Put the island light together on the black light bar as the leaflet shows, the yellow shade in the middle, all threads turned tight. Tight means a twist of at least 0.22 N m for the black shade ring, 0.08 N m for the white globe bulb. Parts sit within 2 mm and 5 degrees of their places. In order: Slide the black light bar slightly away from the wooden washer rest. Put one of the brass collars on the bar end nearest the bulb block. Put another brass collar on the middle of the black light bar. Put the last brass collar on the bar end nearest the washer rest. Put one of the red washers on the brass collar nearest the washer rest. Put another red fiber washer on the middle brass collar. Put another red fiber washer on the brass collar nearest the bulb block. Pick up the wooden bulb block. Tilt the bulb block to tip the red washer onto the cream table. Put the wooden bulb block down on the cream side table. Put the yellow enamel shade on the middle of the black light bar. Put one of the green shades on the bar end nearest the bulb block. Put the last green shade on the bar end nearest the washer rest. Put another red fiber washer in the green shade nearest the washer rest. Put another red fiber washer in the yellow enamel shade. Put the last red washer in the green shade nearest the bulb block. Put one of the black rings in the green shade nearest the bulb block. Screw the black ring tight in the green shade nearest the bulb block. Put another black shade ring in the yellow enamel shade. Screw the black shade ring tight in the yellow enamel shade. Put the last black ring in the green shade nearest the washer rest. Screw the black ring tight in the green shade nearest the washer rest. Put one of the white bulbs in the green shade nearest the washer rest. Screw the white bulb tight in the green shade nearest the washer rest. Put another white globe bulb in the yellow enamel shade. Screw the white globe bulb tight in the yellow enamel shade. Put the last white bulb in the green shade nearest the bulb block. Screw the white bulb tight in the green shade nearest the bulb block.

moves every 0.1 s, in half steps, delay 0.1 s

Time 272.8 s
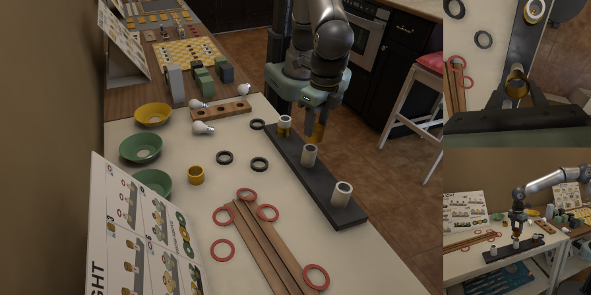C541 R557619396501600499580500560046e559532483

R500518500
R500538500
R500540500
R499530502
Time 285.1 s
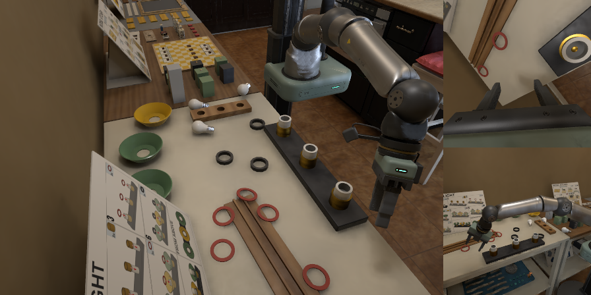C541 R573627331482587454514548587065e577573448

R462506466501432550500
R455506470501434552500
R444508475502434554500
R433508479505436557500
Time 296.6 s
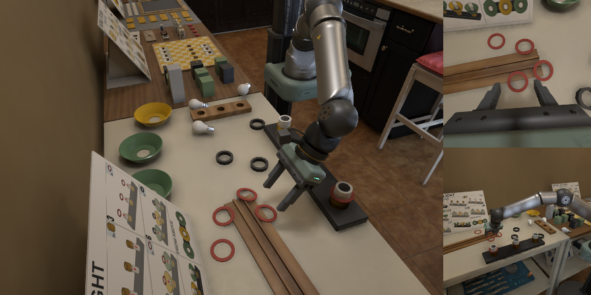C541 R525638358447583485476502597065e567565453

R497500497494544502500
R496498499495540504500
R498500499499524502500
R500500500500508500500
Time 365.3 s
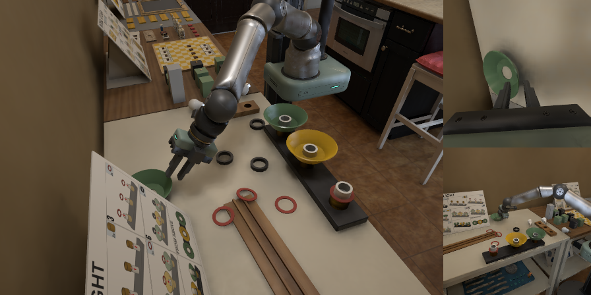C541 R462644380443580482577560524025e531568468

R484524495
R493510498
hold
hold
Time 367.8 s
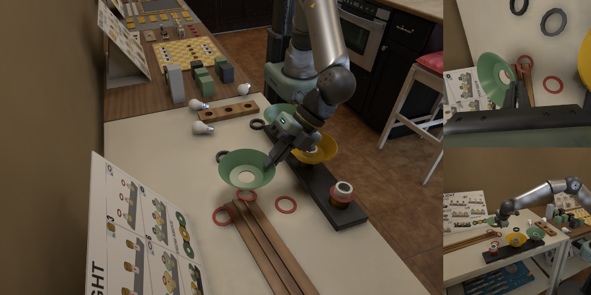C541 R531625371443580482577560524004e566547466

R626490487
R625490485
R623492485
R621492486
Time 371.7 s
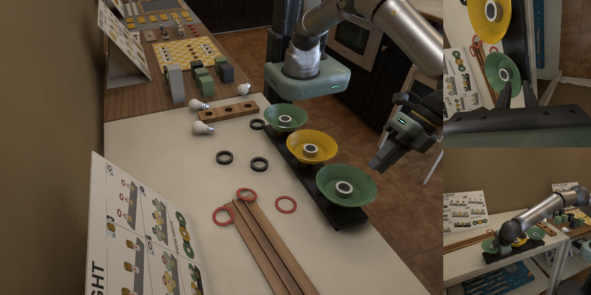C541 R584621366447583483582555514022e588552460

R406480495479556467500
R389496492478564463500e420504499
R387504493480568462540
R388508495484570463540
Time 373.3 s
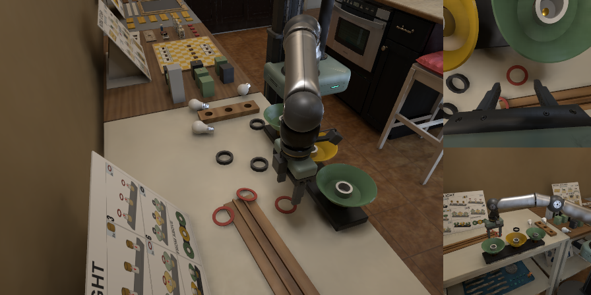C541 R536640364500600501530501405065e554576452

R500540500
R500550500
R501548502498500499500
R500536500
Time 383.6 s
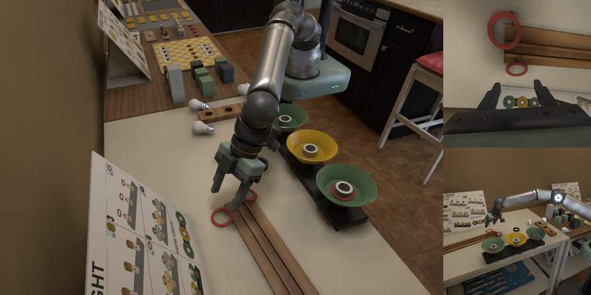C541 R497639357465589470560497420065e545569459

R497500497
R494500494499500502500
hold
R499500498
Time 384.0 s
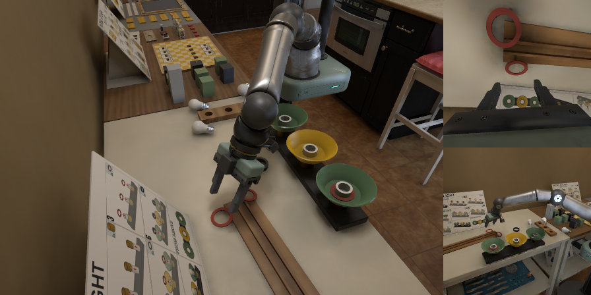C541 R496639356464588470560497420065e545570458

hold
hold
R495520497
R492538494
R491550492
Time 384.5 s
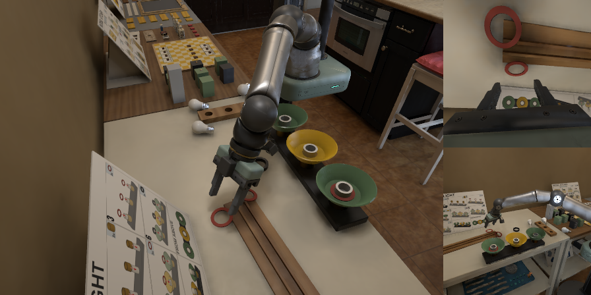C541 R495643355464588470560497420065e544573457

R491546492
R491538492
R494524495
R499510498
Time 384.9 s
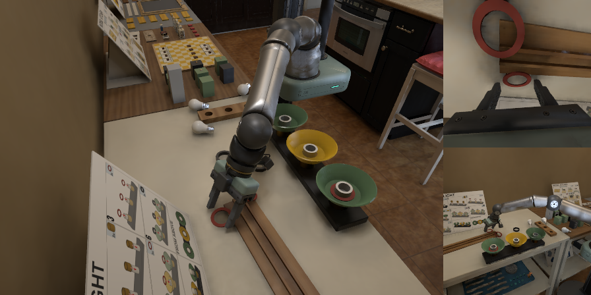C541 R493651354464588470560497420065e544580455

R500504500
hold
R500500500500498500488
hold
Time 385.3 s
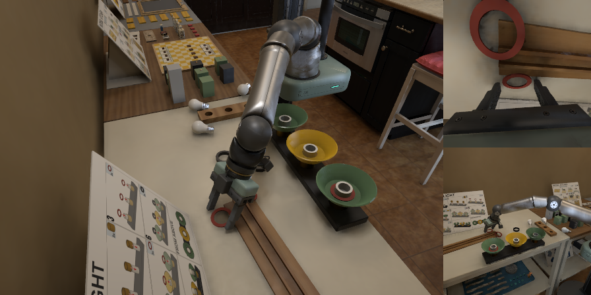C541 R493652354464588469561497421059e543580455

hold
R500500500500500500497
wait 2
R500500500500502500496
R500500500500502500508
hold
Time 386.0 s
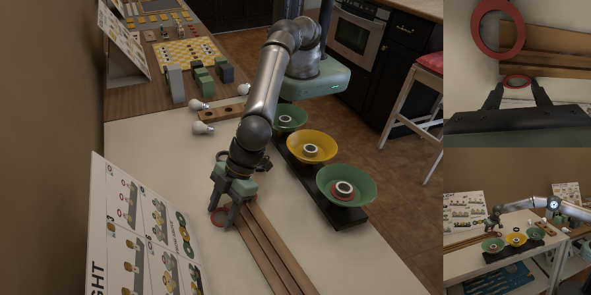C541 R493652354464588470560497420053e544580455

hold
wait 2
R503474503
R511448507500502500500
R529432520500506500500e516432524
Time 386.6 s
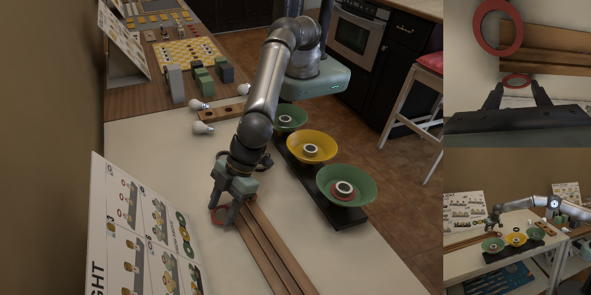C541 R494646355464588470560497420054e544575456

R552430534499510502500e529404533
R575440552499512504500
R591458564501514504500
R596468567500516506500
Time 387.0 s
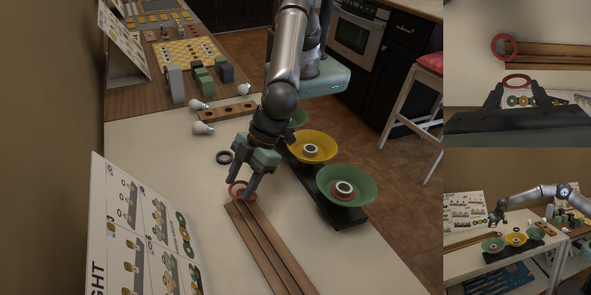C541 R510633365459587472553498415054e555553465

R598470566500516506500
R598470568499516504500
R598470568499514504500e564442545
R598470566499514504500e558450547
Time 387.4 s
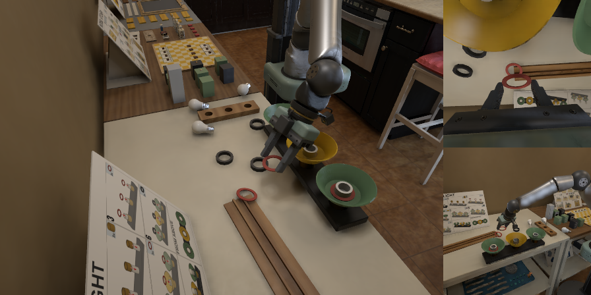C541 R532626380452584475543498410054e571536475

R597474564500516506500e558458545
R592490562500514506500
R579512553499512504500
R548530533499510504500
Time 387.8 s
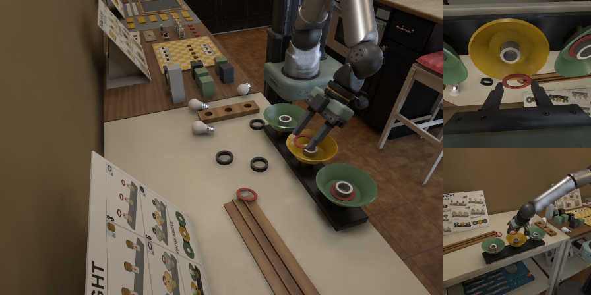C541 R552624394446582480534498406054e583529483

R521540514501506502500
R507528502
hold
R500500500
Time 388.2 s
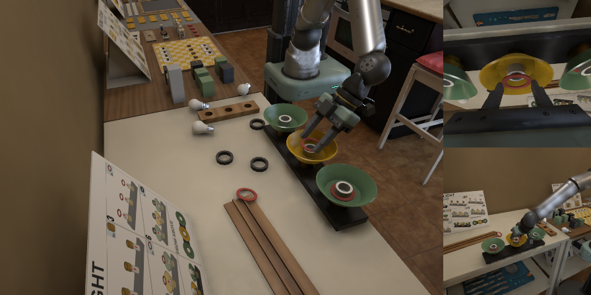C541 R555630396445581481531499405054e585531481

hold
hold
hold
R500510500
R502518499
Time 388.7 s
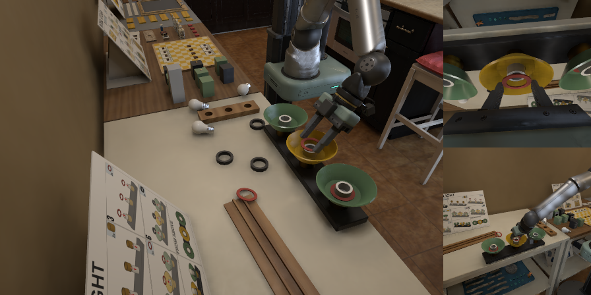C541 R555630396445582481531499405054e585531481

R502518499
R500512500
R500506500
hold
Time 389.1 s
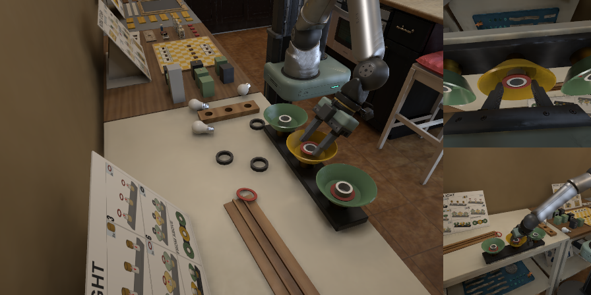C541 R555633396445581481531499405054e586532480

hold
hold
R500502500
R500506500
R500508500
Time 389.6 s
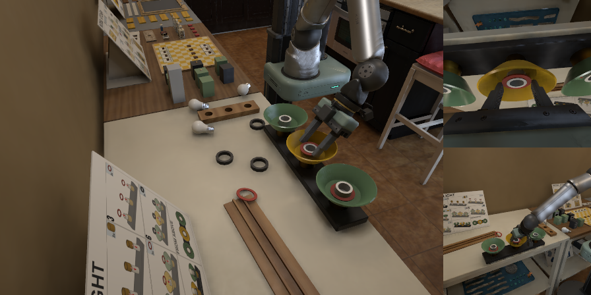C541 R555634396445582481531499405054e586532479

R500508500
R500508500
R500508500
R500508500
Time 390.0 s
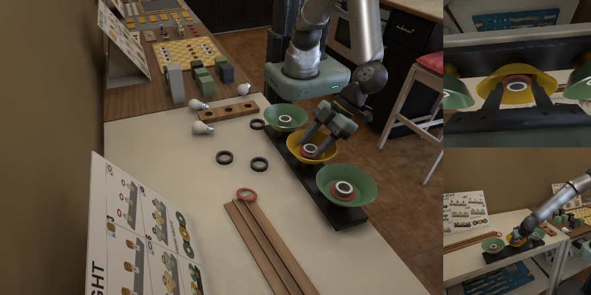C541 R555636396445582481531499405054e586533479

R500508500
R500506500
hold
hold
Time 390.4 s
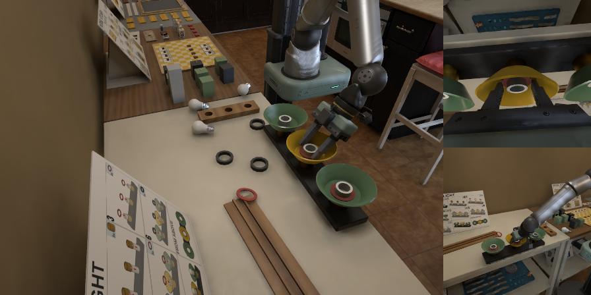C541 R555636396445581481531499405054e587533478

R500500500
hold
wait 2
R500500500500500500510
R500500500500500500505
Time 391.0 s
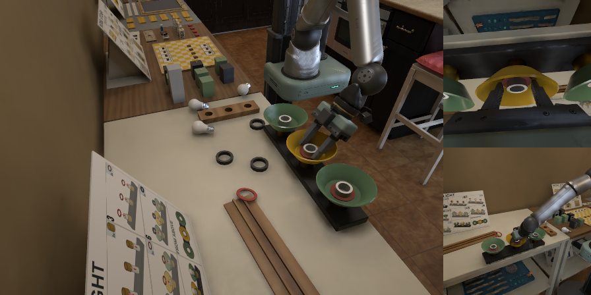C541 R555636396445581481531499405054e586533478

hold
hold
R500492500
R498470499
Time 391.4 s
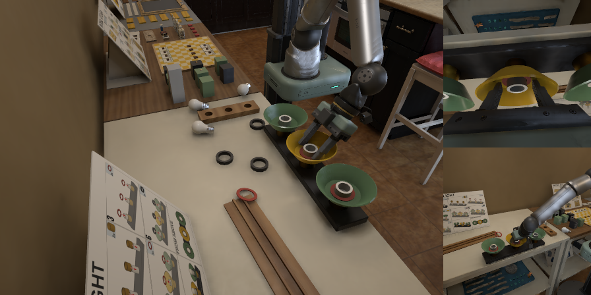C541 R555636396445581481531499405059e586533479

R488450493504494499500
R467438481513476494500
R442450468519460488500
R417486454521452485500
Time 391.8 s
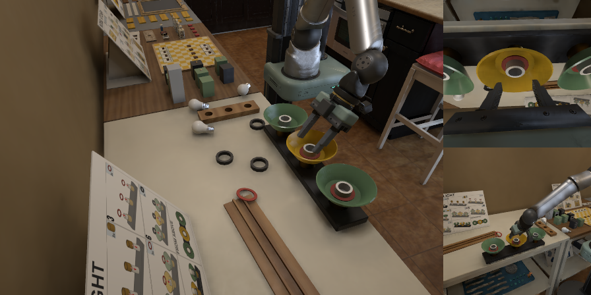C541 R550625393450584480543504410059e578530483

R404520446521446485506
R399534443519446486500
R400534447515448487500e391560466
R403536448512452490500e394570470
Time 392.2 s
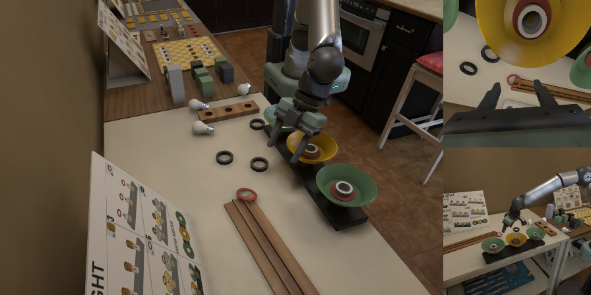C541 R529629381469592478575510435065e556540475

R418538456508458491500
R452542473504470493500
R478536488501482496500
R494518495
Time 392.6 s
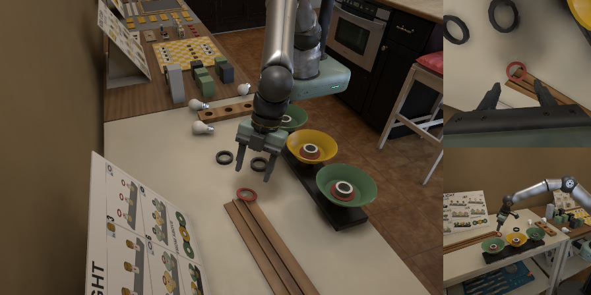C541 R514637373481595476591507458065e543552471

R499506498500498500500
hold
R500500500
R498506501
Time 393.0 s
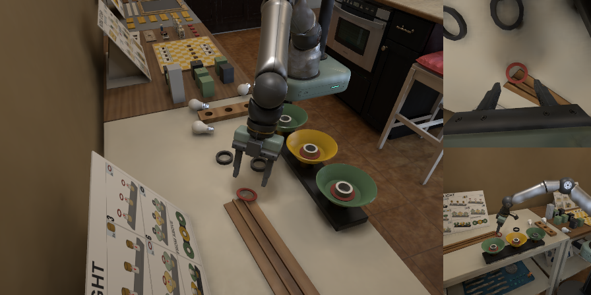C541 R513639373482595476592507460065e542553471

R498524499496500501500
R497540497494500502500
R494544495494498502500
R494542495
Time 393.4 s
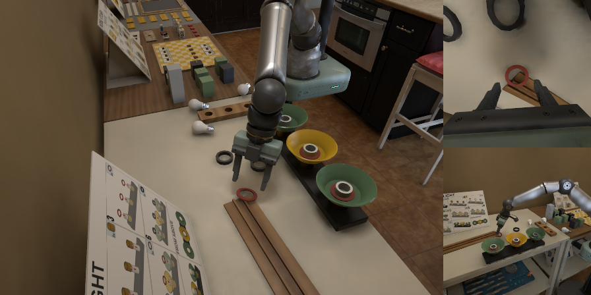C541 R513645372481594473592507460065e542555470

R497532497
R499520496
hold
hold
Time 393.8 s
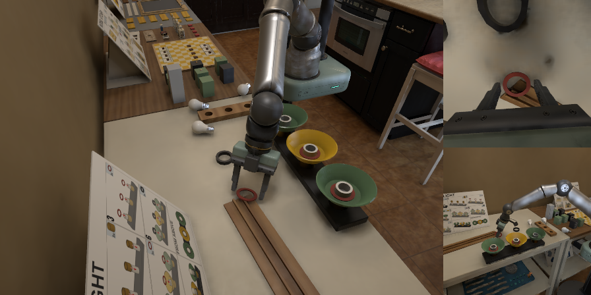C541 R512651372481594472592506461065e541557468

R501500502500500500483
hold
hold
hold
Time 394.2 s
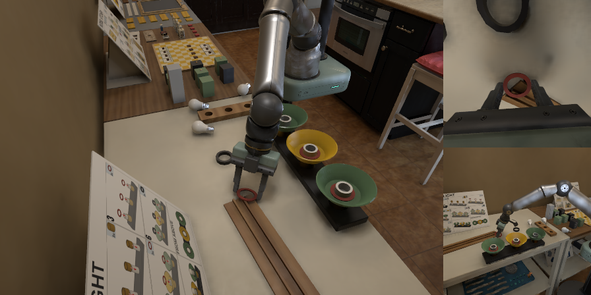C541 R512651372481594472592506461054e541557468

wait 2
R500476500500502500490
R501450504
R508428512503502495500
R515420527508504491500
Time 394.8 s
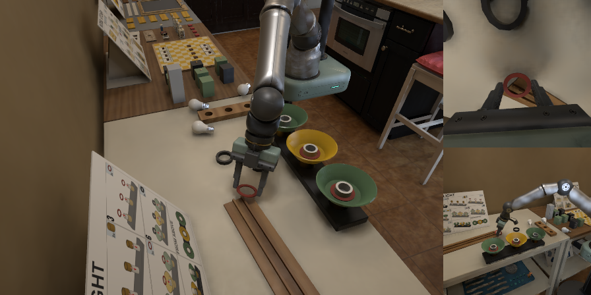C541 R512644373482594472591506460054e542552471

R527422548512506490500
R541436571514508490500e511440551
R548460590514508490500e514436559
R554480603514508490500e521438563
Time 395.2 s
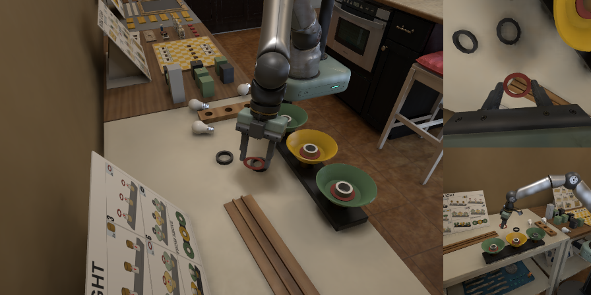C541 R519628385487597481590503456054e545539482

R562494607514508490500e526442563
R560498607514508490500
R558500608514506491500
R560502607514506491500
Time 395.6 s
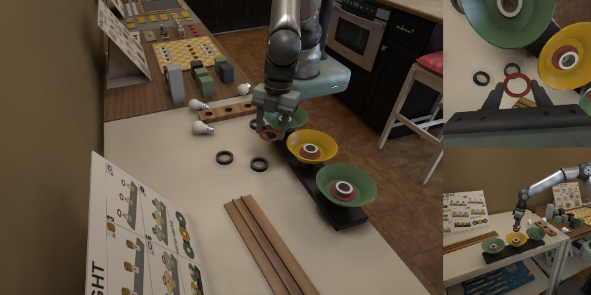C541 R532626409494599490587501451054e552527496

R557502604512506492500
R552506595510506493500
R536518564508504493500
R518530532507502496500
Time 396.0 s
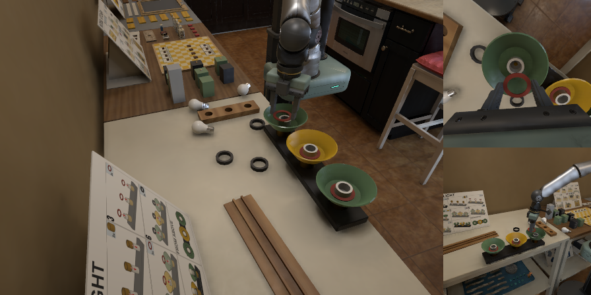C541 R544627430498600498585500447054e559520506

R506524513
hold
R501500502
hold
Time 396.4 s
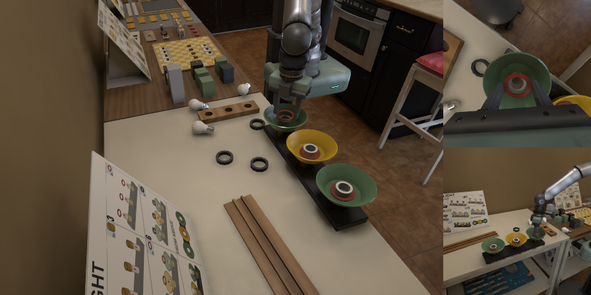C541 R546631433500600500584501446054e558520506

hold
R500504500
R499510498
R499512498
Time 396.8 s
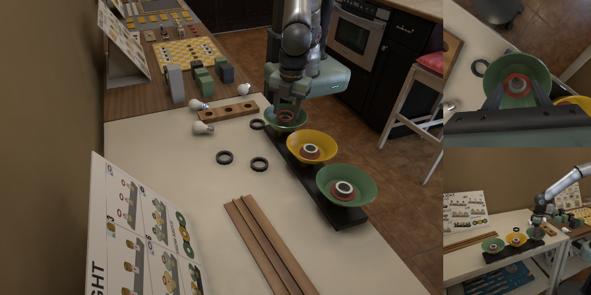C541 R546632432500600500584501446054e558521505

R500512500
R501512502
R500512500
R500510500
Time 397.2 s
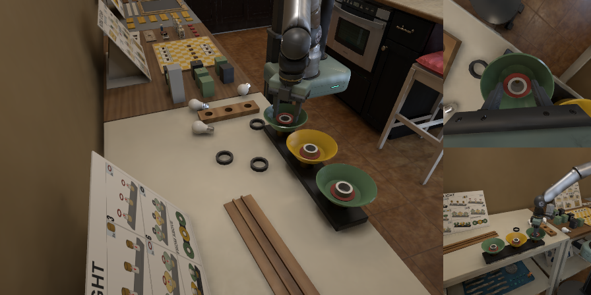C541 R546635433500600500584501446054e557521504

R500510500
R500510500
R500510500
R500510500
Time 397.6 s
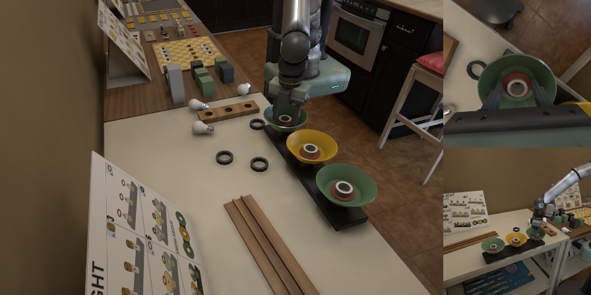C541 R546637433500600500584501446054e557522503

R500508500
hold
hold
R500500500500502500510
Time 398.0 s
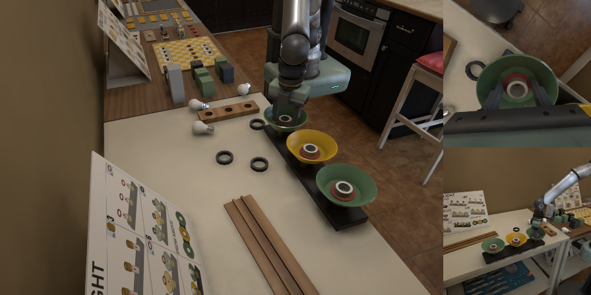C541 R546638433500600500584501446054e556522502

R500500500500502500505
R502498499500500500500
R500478500
R498454501500502500500
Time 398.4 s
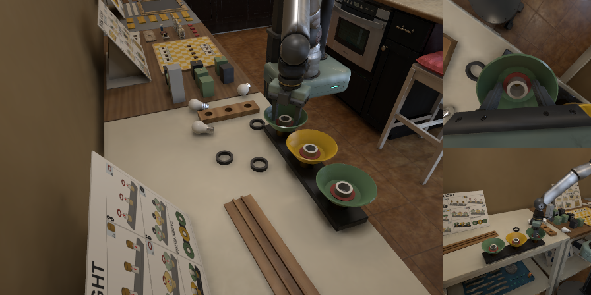C541 R546636432500600500584500446059e557522503

R487440512500524500500
R472438525500554500500
R457454538500574500500e517482543
R449476547500582500504
